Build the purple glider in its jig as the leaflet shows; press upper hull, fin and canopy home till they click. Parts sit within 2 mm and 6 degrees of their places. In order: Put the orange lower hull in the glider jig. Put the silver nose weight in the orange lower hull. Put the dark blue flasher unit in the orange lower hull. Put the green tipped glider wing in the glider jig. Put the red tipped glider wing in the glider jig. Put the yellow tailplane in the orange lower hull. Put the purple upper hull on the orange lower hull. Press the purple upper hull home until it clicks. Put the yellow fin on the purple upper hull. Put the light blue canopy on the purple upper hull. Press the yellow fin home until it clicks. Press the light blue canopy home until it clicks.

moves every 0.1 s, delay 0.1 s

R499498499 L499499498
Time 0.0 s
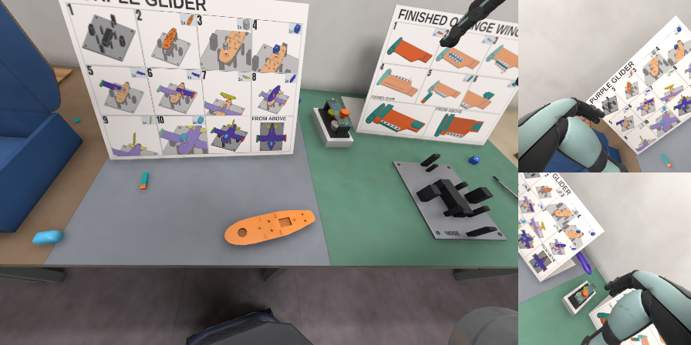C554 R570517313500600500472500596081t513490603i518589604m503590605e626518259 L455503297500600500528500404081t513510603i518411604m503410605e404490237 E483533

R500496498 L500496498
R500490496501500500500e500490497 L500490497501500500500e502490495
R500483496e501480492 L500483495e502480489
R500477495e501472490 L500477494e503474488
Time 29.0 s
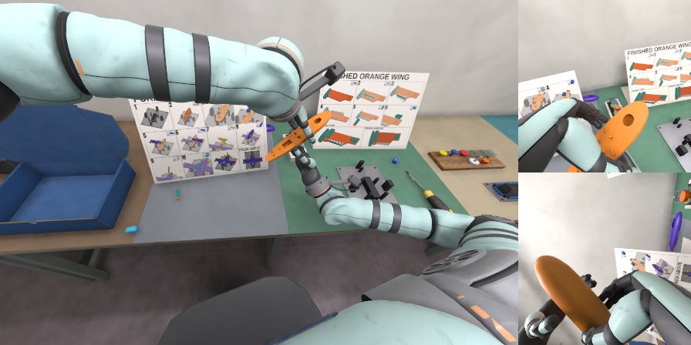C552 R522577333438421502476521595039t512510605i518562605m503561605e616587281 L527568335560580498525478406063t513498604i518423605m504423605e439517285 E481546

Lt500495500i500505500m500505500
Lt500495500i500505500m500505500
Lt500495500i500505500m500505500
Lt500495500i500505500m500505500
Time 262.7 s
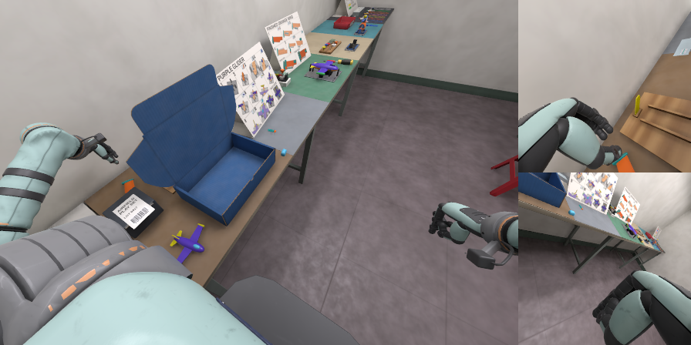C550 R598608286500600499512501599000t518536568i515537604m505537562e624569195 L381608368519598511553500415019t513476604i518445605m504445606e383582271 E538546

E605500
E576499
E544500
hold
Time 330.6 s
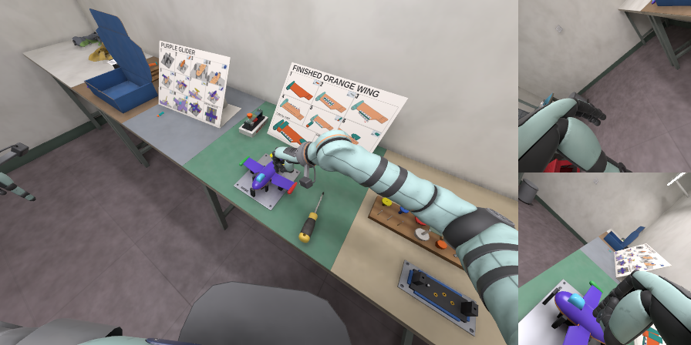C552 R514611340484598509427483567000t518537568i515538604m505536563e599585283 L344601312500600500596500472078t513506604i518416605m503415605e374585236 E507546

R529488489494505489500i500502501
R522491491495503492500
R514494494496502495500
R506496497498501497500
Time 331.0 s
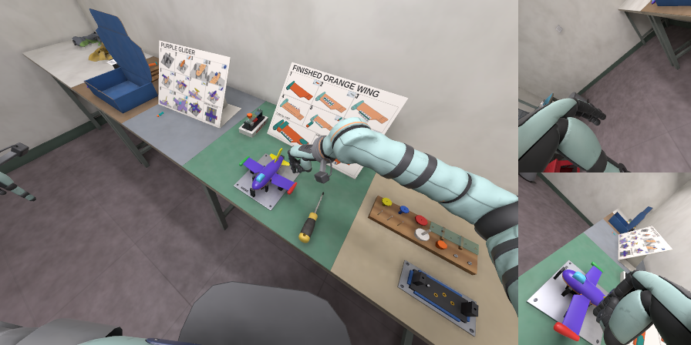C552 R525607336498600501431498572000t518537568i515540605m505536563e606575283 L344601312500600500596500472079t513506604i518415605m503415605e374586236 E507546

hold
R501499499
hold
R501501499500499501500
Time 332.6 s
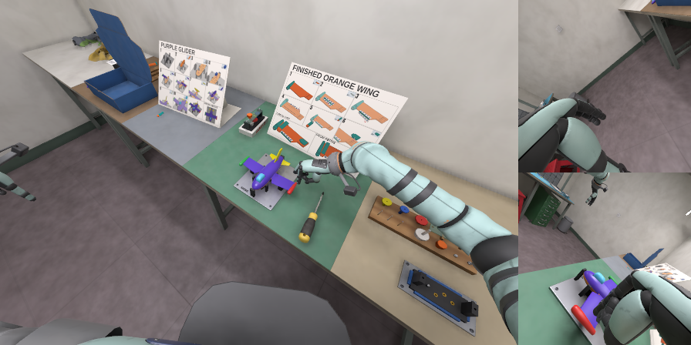C552 R530622336472596502411473537000t518537568i515540605m505536563e609589271 L344601312500600500596500472079t513506604i518415605m503415605e374586236 E507546

R503518499501493505500
R501518500501496502500
R500516500
R500511500
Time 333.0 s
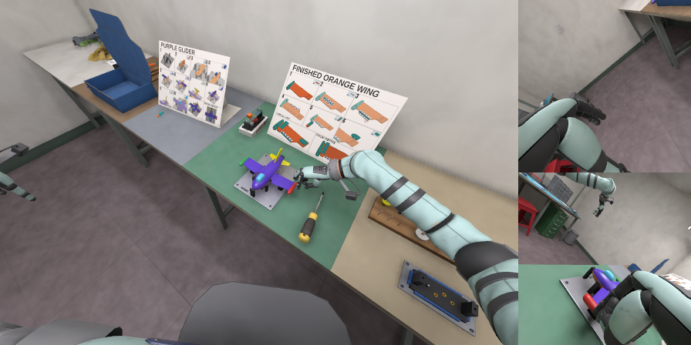C552 R531630336466594500410467528000t518537568i515540605m505536563e605595270 L344601312500600500596500472079t513506604i518415605m503415605e374586236 E507546

R501505499
hold
hold
R499498500
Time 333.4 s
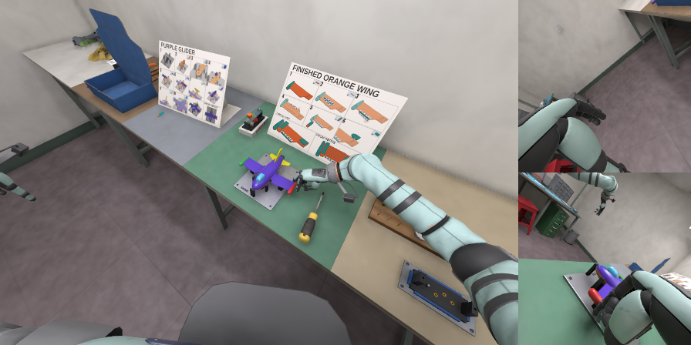C552 R531633336466594500410467528000t518537568i515540605m505536563e604596269 L344601312500600500596500472079t513506604i518415605m503415605e374586236 E507546

R498498501
R498499501
R498499501
hold
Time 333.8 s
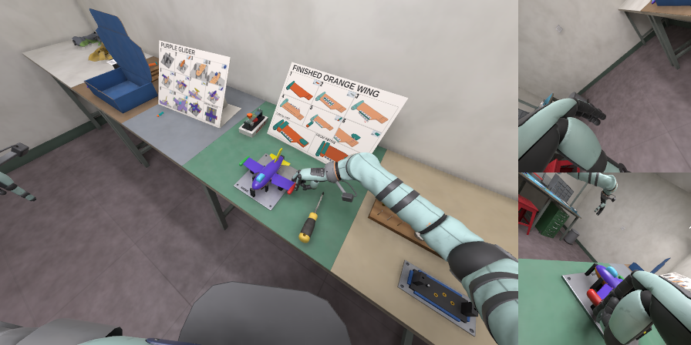C552 R530633337466594500410467528000t518537568i515540605m505536563e603596270 L344601312500600500596500472079t513506604i518415605m503415605e374586236 E507546

hold
R501498499
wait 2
R503490498
R503482496
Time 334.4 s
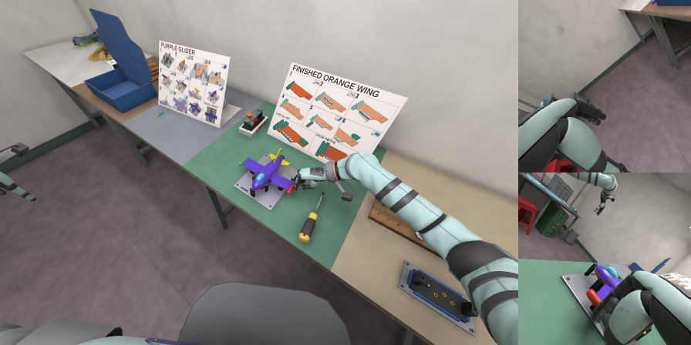C552 R530633337466594500410467528000t518537568i515540605m505536563e603596270 L344601312500600500596500472079t513506604i518415605m503415605e374586236 E507546

R493481496500505501500
R481485497500510501500
R473491497500513500500
R469496497500515500500
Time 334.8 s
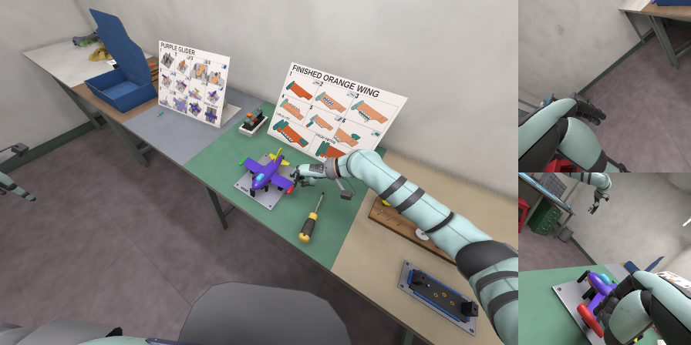C552 R526626336466594503412467535000t518537568i515540605m505536563e605594270 L344601312500600500596500472079t513506604i518415605m503415605e374586236 E507546

R469498497501516500500
R469499496501516501500
R469499496500515501500e475522497
R472499497500514500500e470525496
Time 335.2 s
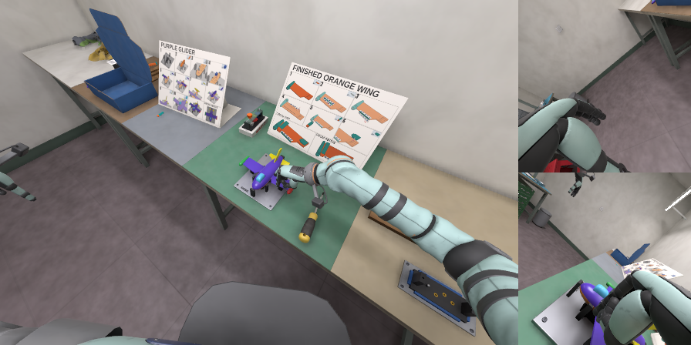C552 R512625335468594511423467554000t518537568i515540605m505536563e600598271 L344601312500600500596500472079t513506604i518415605m503415605e374586236 E507546

R480506499501511500500e475520495
R488513501501506500500e482514494
R494515502e489509495
R498514501500501500500e494505497
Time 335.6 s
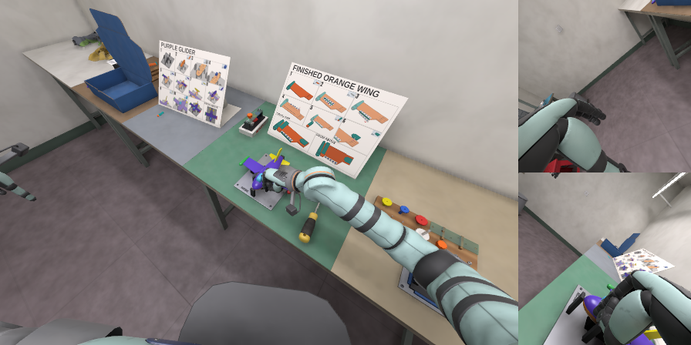C552 R503629336470594516432467566000t518537568i515540605m505536563e590606269 L344601312500600500596500472079t513506604i518415605m503415605e374586236 E507546

R501508500
hold
hold
hold
R500499500
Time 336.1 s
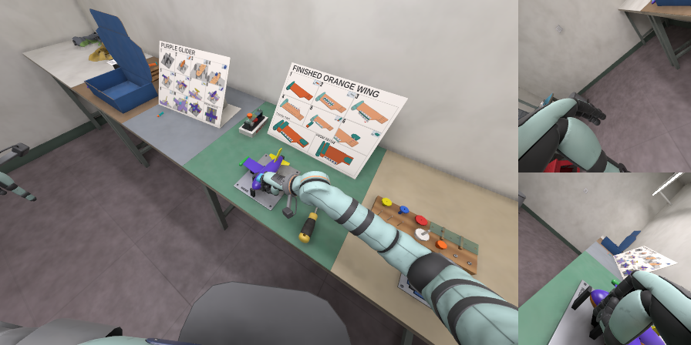C552 R502633336470594516433467566000t518537568i515540605m505536563e588608268 L344601312500600500596500472079t513506604i518415605m503415605e374586236 E507546

R499499501
R499498501
R499498501
hold
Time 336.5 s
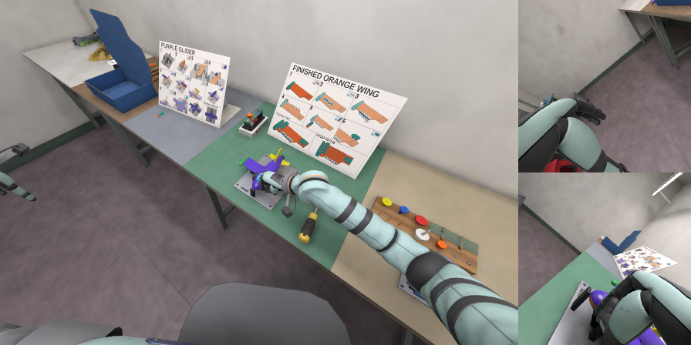C552 R502633337470594516433467566000t518537568i515540605m505536563e588608269 L344601312500600500596500472079t513506604i518415605m503415605e374586236 E507546

hold
hold
R503494496
R505487493
R506477493
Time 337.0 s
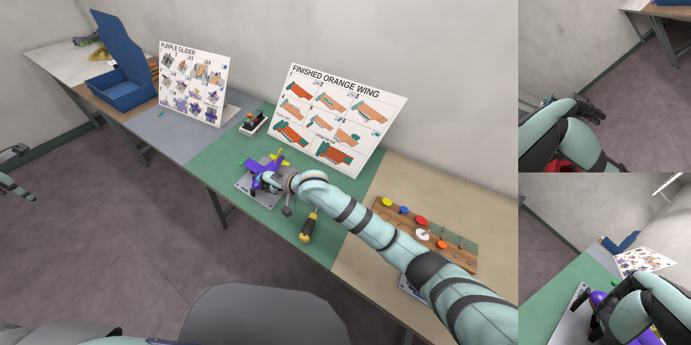C552 R502632337470594516433467566000t518537568i515540605m505536563e588607269 L344601312500600500596500472079t513506604i518415605m503415605e374586236 E507546

R508470493499501499500
R513468491497503495500
R520468489495505492500
R525470488493506490500
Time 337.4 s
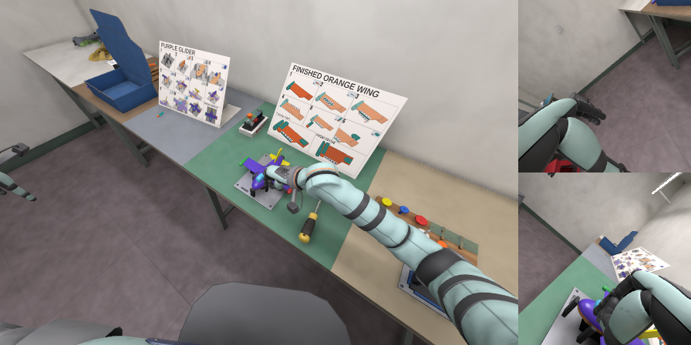C552 R506621334473595515433470568000t518537568i515540605m505536563e592604271 L344601312500600500596500472079t513506604i518415605m503415605e374586236 E507546

R527473488492506489500
R526474489492506488500
R524476489492506489500
R519481491494505492500
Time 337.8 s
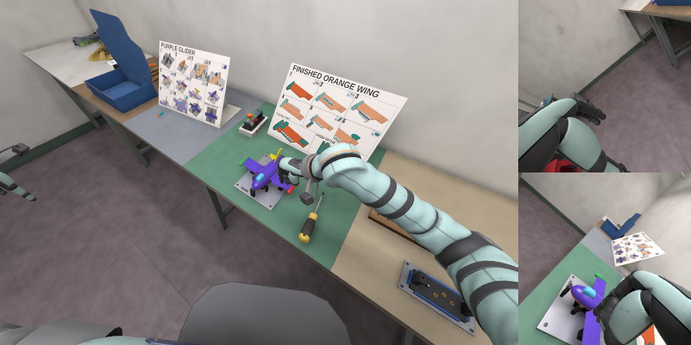C552 R517609329490599507437489577000t518537568i515540605m505536563e599593277 L344601312500600500596500472079t513506604i518415605m503415605e374586236 E507546

R514487494496504494500
R508493497
hold
R501498499
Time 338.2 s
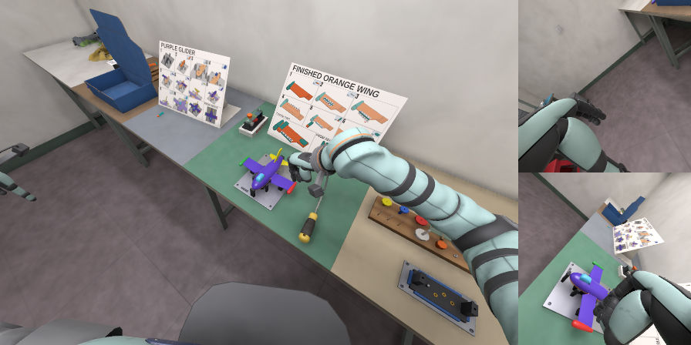C552 R523604326499600501441499581000t518537568i515540605m505536563e602585280 L344601312500600500596500472079t513506604i518415605m503415605e374586236 E507546

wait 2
Rt500500507i499507502m500500503
Rt498493525i499523504m499504519
Rt496473536i501539502m498524537
Rt495457530i502538499m498544538
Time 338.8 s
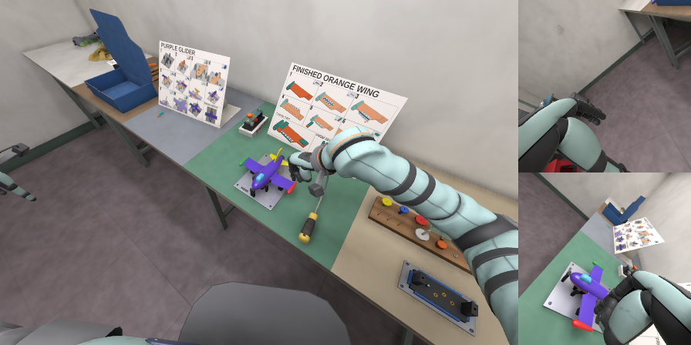C552 R523604326499600501441499581000t518537575i514547607m505536567e602585280 L344601312500600500596500472079t513506604i518415605m503415605e374586236 E507546

Rt497460515i504530496m499545525
Rt498473501m500534508
Rt500488498m500518501
Rm500508499
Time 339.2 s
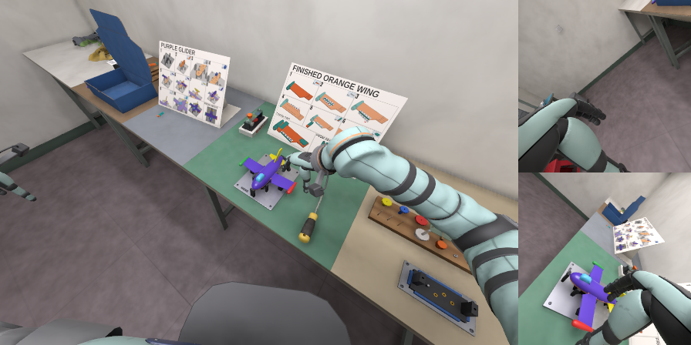C552 R523604326499600501441499581076t513495605i517587605m503581606e602585280 L344601312500600500596500472079t513506604i518415605m503415605e374586236 E507546

Rt500497499
hold
Rm500501500
hold
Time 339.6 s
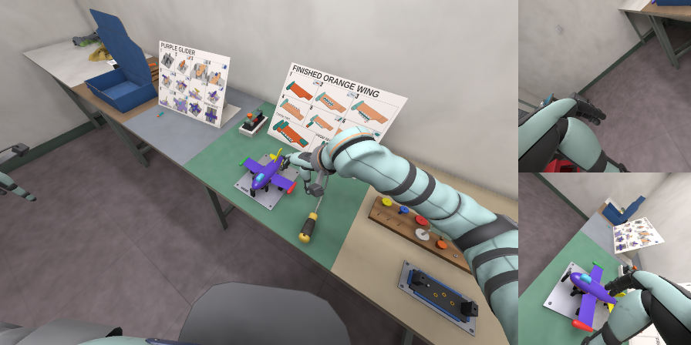C552 R523604326499600501441499581081t513490603i518589604m503589605e602585280 L344601312500600500596500472079t513506604i518415605m503415605e374586236 E507546

hold
hold
hold
hold
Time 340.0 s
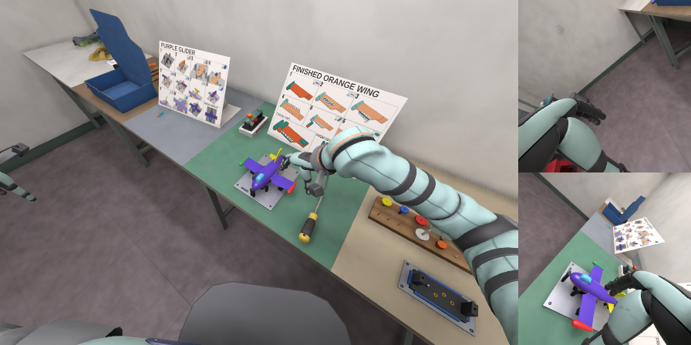C552 R523604326499600501441499581081t513489603i518589604m503590605e602585280 L344601312500600500596500472079t513506604i518415605m503415605e374586236 E507546

hold
hold
hold
hold
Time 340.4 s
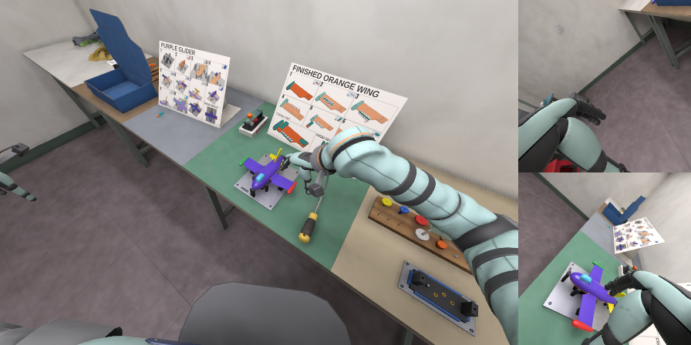C552 R523604326499600501441499581081t513489603i518589604m503590605e602585280 L344601312500600500596500472079t513506604i518415605m503415605e374586236 E507546

done
